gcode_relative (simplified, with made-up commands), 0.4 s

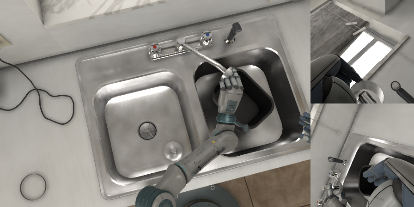R 411 -291 254, 66 73 -18, 48 -60 -64, 93, tips 15 -10 122, 21 103 119, 4 105 123, -13 105 119, -28 101 98. L 650 -177 131, 89 -24 -38, -30 32 -90, 29, tips 15 -11 123, 15 -77 123, 7 -33 74, -8 -29 67, -17 -31 59. Camera 432 169 1133, 20 -6 -98, -31 -95 0

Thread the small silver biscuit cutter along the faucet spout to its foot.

T2 G91 G1 X38.8 Y21.5 Z-3.0 A-3.1 B5.9 C-0.1 S13.7
T2 M100 (thumb) 0.0 2.3 -0.1
T2 M100 (index) -0.1 -1.8 0.0
T2 M100 (middle) 0.0 -0.2 -1.0
T2 M100 (ring) 0.6 0.0 -2.0
T2 M100 (little) 0.0 -0.1 -0.9
